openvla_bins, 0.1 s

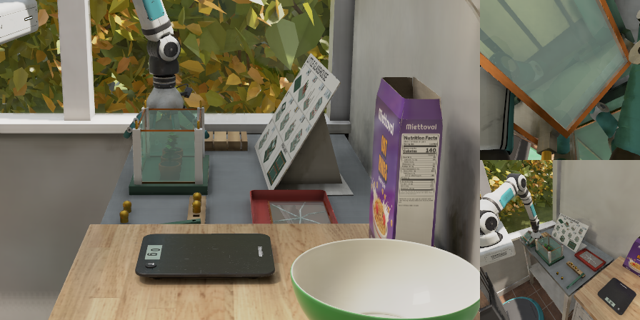R -199 -49 2136, -1 96 29, 2 29 -96, 49, tips 0 -34 146, 107 -34 135, 16 28 145, -15 28 145, -107 -34 134. Base. Camera 594, 1 -96 -28

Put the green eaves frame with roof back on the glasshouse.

128 127 128 130 128 129 54 128 128 128 126 129 129 129 128 128 127 128 128 129 128 129 128 128 128
